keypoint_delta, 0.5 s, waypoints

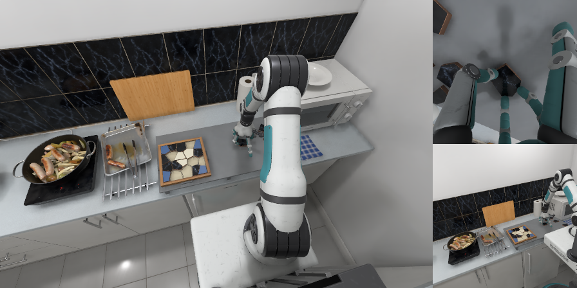R 149 816 617, 0 100 0, -100 0 0, 51, tips 0 -33 146, 107 -35 134, 20 27 146, -20 27 146, -106 -34 135. Base. Camera 898, 0 81 59, 100 0 0

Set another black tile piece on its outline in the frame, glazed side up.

R501491500485501500514501500t500507497i490504508m495494498r503495498l509502506 B500500500
